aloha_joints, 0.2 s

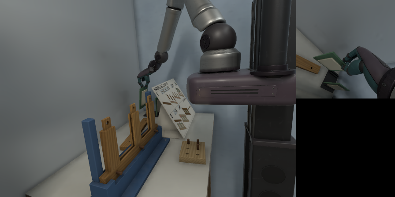R joints 47 35 9 117 -30 -23 -17, 489 -292 240, 16 -37 -91, 99 3 16, 0, tips 15 39 124, 24 54 126, 6 54 124, -10 43 56, -22 42 51. Torso joints 821. Base. Camera 65 633 377, 39 -90 -21, -92 -38 -9
[0.824, 0.607, 0.156, 2.043, -0.525, -0.396, -0.292, 0.00, 0.015, 0.039, 0.124, 0.024, 0.054, 0.126, 0.006, 0.054, 0.124, -0.010, 0.043, 0.056, -0.022, 0.042, 0.051, 0.821, 0.000, 0.000, 0.000]

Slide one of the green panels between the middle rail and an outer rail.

[0.593, 0.464, 0.056, 2.244, -0.245, -0.481, -0.413, 0.00, 0.020, 0.078, 0.102, 0.018, 0.031, 0.115, 0.004, 0.036, 0.114, -0.011, 0.043, 0.056, -0.021, 0.042, 0.051, 0.821, 0.000, 0.000, 0.000]
